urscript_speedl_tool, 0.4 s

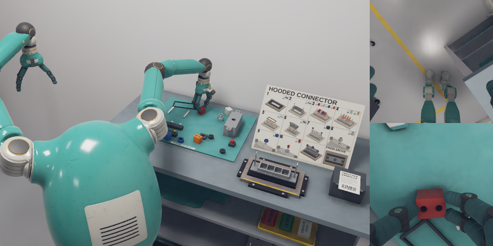R 124 982 1657, 0 100 0, -74 0 -67, 28, tips 0 -23 145, 12 22 146, -12 22 146. L -613 758 1429, 0 100 0, 89 0 46, 126, tips 0 75 145, 12 -74 147, -12 -74 147. Base. Camera 1031, 2 55 84, 100 -4 0

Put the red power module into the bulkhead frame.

speedl(in_tool([0.000, 0.000, -0.063, 0.00, 0.00, 0.00]), a=5) # right
rq_move(229) # right
set_thumb([0.000, 0.000, 0.000]) # right
set_index([0.000, 0.000, 0.000]) # right
set_middle([0.000, 0.000, 0.000]) # right
speedl(in_tool([0.000, 0.000, 0.000, 0.00, 0.00, 0.00]), a=5) # left
rq_move(0) # left
set_thumb([0.000, 0.000, 0.000]) # left
set_index([0.000, 0.000, 0.000]) # left
set_middle([0.000, 0.000, 0.000]) # left
set_base([0.000, 0.000, 0.000])
